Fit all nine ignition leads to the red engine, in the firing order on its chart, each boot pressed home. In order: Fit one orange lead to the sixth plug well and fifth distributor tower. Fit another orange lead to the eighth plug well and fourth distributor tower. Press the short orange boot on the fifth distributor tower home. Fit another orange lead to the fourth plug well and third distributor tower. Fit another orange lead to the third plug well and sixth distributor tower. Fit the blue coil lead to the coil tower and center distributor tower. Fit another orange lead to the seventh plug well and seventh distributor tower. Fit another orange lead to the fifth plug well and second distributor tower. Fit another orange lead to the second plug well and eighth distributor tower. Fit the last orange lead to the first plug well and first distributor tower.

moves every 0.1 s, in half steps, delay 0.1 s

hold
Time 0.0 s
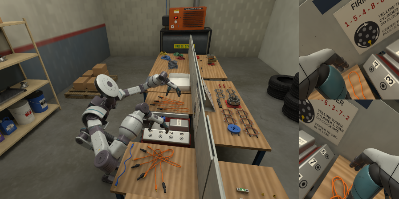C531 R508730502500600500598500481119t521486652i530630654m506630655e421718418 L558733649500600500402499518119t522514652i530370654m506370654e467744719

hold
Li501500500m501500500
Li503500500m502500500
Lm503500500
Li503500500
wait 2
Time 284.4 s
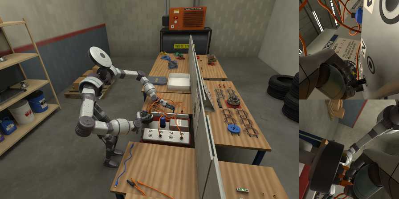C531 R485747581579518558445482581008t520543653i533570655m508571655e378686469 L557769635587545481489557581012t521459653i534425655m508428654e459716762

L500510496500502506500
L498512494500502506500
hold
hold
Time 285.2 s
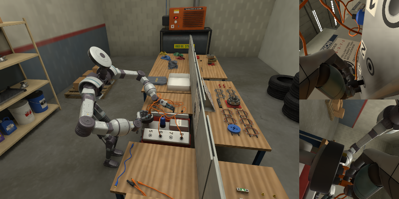C531 R485747581580518558445482581008t520543653i533570655m508571655e378686469 L556771634586547479489557581012t521459653i534426655m508428654e460716762

Rt505533487i497482493m499483491 L500510496t504468487i497515494m499515493e504496496
Rt508548476i495474488m498476486 L500514494t507453476i496523490m499522488
R502506498t509550473i494473487m498474485 L500516492t508451474i495525489m499524487
R502510496t509550473 L500516492
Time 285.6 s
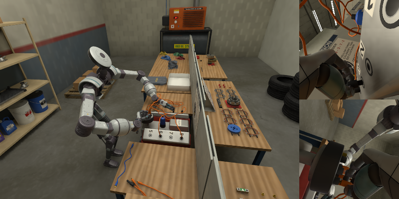C531 R485747581579518558445482581006t520543653i534570655m510570655e378686469 L556771634585547479489557581009t518457653i534427654m503428654e460716761

R502514496500500500500t509550473 L502516492t511452475i496523490m506523488
R504518494t509550473m496473485 L504518490
R506520492 L504522490m503524487
R506522492 L504526488
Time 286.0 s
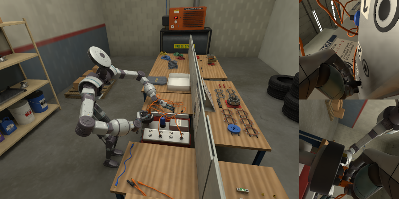C531 R485747582579517559444482581006t519544653i536569655m510571656e378687469 L556772633586547479489557581009t517457652i533427654m503427654e460717761

R506522492 L502530486
R506524492 L504526488t509451475i496524490m498526487
R508524492 L502522492
R508526492
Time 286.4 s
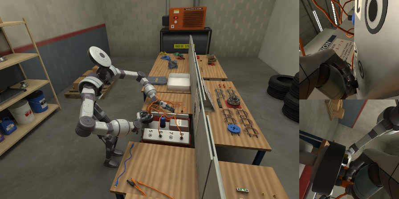C531 R484748582579517559444482581005t516546652i537569655m509572656e379688469 L555774632586547479489558581009t520457653i535428654m510427654e460719759

Lt508450474m497527486
L504520492
hold
hold
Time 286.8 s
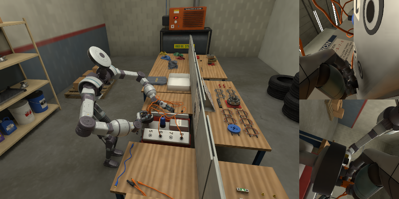C531 R484749582579516559444482581004t515546652i537569655m508572656e379688470 L555774632586547478489558581007t519456653i537431653m507427655e460719759

hold
hold
R510526488504502506500
R511528484508502506500
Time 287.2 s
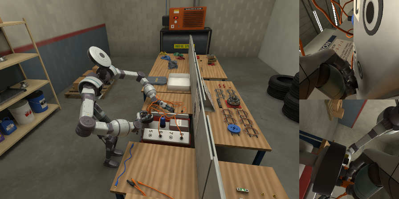C531 R484749582579516559444481581004t515546652i537569655m508572656e379688470 L555774632586547478489558581007t519456653i537431653m507427655e460719759

R507528484508502498500
R502530486504502488500
R498526492495502484500
R496524496484502487500
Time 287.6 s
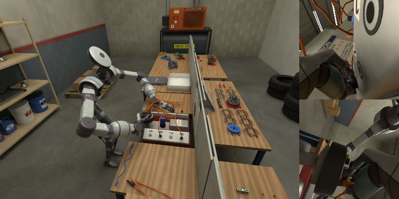C531 R485749581580511560444477579004t515546652i537569655m509573657e379691470 L555774632586547478489558581007t519456653i537431653m507427655e460719759

R500520500478502497500t513548474i491473487m498470482e496478496
R502518502476502507500
R508518502481500515500
R512518500491500520500
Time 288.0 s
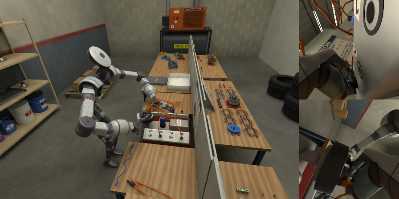C531 R484749582580517557444489582005t515545652i535570655m508571656e379686469 L555774632586547478489558581007t519457653i537431653m507427655e460719759

R514518494503500520500
R514520490512500514500
R510522488514502502500
R504522488510502490500
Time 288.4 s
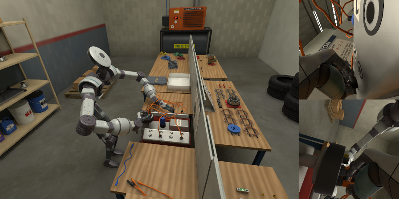C531 R485750581577523559445478581004t515546652i535570655m508572657e380687470 L555774632586547478489558581007t519456653i537431653m507427655e460719759

R502522490500502488500
R504520494494502492500
R504518496492502496500
hold
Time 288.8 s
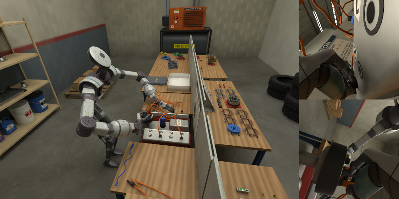C531 R485750581579517559444481581005t515546652i535570655m508572657e379688470 L555774632586547478489558581007t519456653i537431653m507427655e460719759

hold
hold
hold
R502512496 L504512496
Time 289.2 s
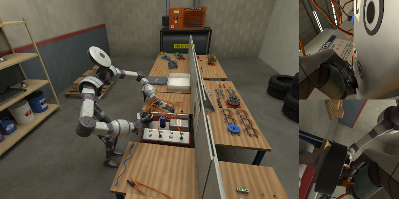C531 R485750581579517558444482581005t515546652i535570655m508572657e379688470 L555774632586547478489558581007t519456653i537431653m507427655e460719759

R500506500 L502506498
R500500500 L502500500
R500496500 L502494504
R500494500
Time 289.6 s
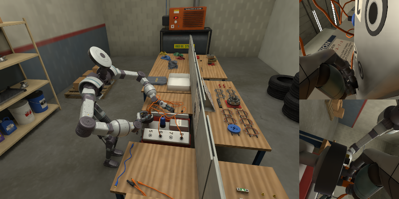C531 R485749581579518558445482581005t516546652i535570655m508571657e378688469 L555774632585548478489557581006t520456653i537432653m507427655e460718761

Lt509450473i492520491m500528485
hold
hold
Lt509450473i495522490
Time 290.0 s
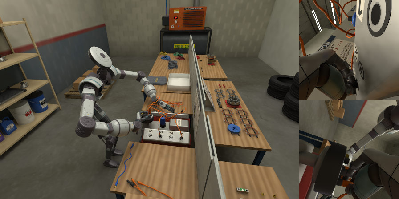C531 R485749581580518558445482581005t516546652i536570655m508571657e378687469 L555774632585548478489557582006t520456653i534431653m507427656e460718761

hold
hold
Lt507448472i489517492m498529483
hold
